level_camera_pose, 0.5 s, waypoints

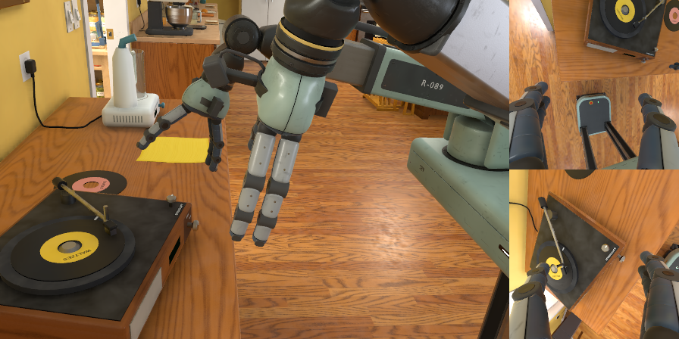R -125 335 795, -44 90 -7, 79 42 45, 126, tips 0 -75 145, 12 74 146, -12 74 147. L 10 217 446, -24 94 24, 2 -24 97, 126, tips 0 75 145, 12 -74 147, -12 -74 147. Camera 532, 2 42 91, 100 -5 0
R469584449456590493579542545126t500500500i500500500m500500500 L502554362476594524502476597126t500500500i500500500m500500500

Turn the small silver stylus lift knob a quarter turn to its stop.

R472575449436577490567561543126t500500499i500500501
